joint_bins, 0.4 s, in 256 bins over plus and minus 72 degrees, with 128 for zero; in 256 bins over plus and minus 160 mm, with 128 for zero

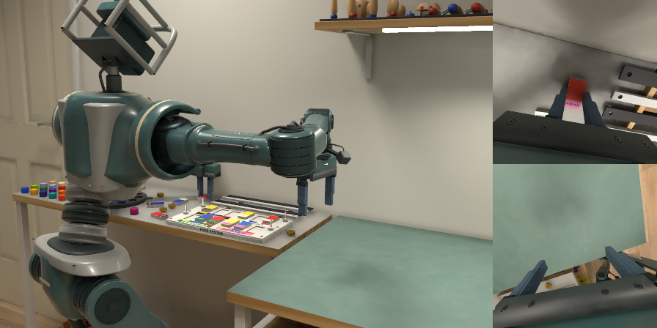R joints 105 84 -99 118 -86 94 -64, 361 -383 163, 1 -1 -100, -99 -14 0, 110. L joints 73 43 -81 72 79 -84 45, 551 305 22, 0 0 -100, 29 -96 0, 29. Torso joints 360. Base. Camera -618 -1192 514, 66 72 -19, 74 -68 1

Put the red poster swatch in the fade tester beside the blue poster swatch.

128 128 128 128 128 128 128 255 136 128 131 141 131 116 140 47 128 128 128 128
